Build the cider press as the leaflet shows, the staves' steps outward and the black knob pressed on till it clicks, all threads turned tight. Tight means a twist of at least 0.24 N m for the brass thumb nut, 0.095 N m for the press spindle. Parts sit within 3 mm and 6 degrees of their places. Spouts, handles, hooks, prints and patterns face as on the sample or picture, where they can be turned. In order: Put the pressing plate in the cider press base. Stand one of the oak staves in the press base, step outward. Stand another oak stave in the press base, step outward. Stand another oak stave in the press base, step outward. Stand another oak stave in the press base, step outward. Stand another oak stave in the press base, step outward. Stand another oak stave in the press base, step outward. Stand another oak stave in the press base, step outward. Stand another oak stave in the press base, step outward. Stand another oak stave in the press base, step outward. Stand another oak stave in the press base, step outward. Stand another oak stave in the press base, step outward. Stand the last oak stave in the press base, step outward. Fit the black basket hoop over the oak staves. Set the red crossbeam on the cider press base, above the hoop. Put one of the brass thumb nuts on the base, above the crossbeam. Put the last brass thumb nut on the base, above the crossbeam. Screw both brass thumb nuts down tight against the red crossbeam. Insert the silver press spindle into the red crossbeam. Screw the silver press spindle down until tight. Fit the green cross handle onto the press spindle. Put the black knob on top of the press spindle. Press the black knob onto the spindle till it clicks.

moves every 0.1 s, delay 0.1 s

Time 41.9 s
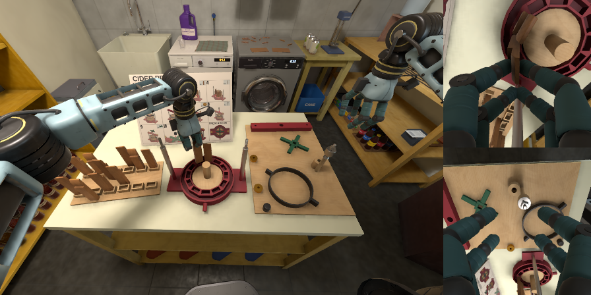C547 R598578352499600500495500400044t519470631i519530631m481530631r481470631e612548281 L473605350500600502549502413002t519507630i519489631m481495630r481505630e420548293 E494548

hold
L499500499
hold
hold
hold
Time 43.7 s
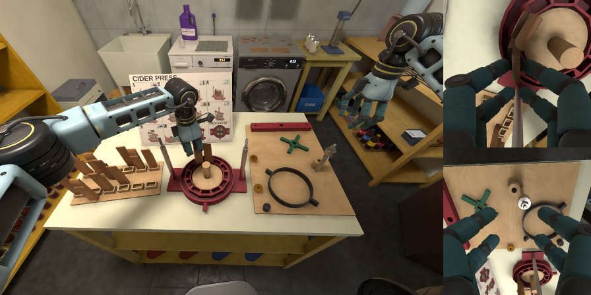C547 R598578352499600500495499400044t519470631i519530631m481530631r481470631e611548281 L473611350500600502549502413013t519513631i519484631m481490630r481510630e420551293 E494548

L499497498t500504500i500499500m500494500r500506500
L499488498
L498476499i500498500r500504501
L489464505500502500500
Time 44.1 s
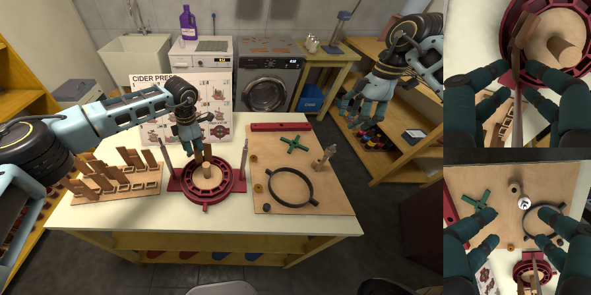C547 R598578352499600500495500400044t519470631i519530631m481530631r481470631e611548281 L473609350500600502549502413017t519517631i519483631m481484631r481516631e420550293 E494548

L477459511500503500500m500499501
L459470521500506500500
L444487528500508500500
L433502530499510500500
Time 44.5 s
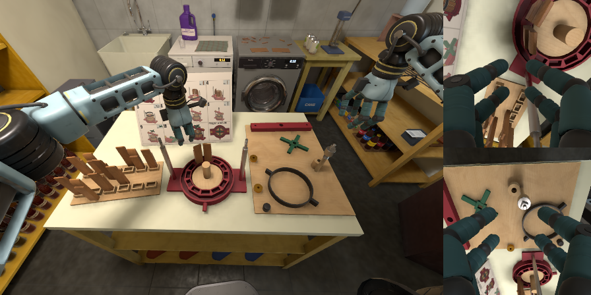C547 R598578352499600500495500400044t519470631i519530631m481530631r481470631e611548281 L465598355500600502545502411019t519517631i519483631m481483631r481518631e418546293 E494548

L427508526499511500500
L424510515500512500500
L422510504500512501500
L421511493500512501500
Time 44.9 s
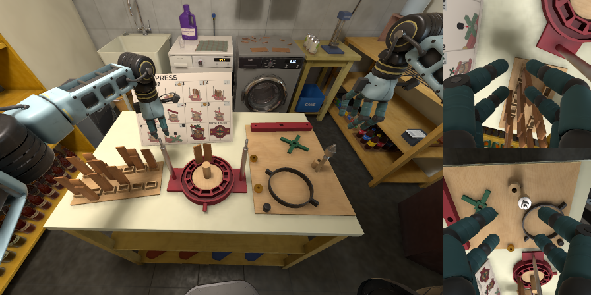C547 R598578352499600500495499400044t519470631i519530631m481530631r481470631e612548281 L441600363501600501533501406019t519517631i519483631m481483631r481518631e414547291 E494548

L421511486500512501500
L425510480500511500500
L430509477500510500500
L443507478500508500500
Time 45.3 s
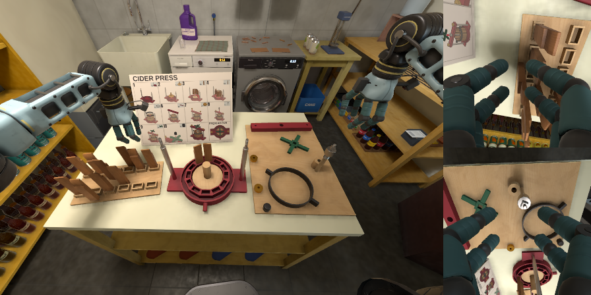C547 R598578352499600500495500400044t519470631i519530631m481530631r481470631e612548281 L416604359501600501520501402019t519517631i519483631m481483631r481518631e401549284 E494548

L457505482499506501500
L475503488499504501500
hold
hold
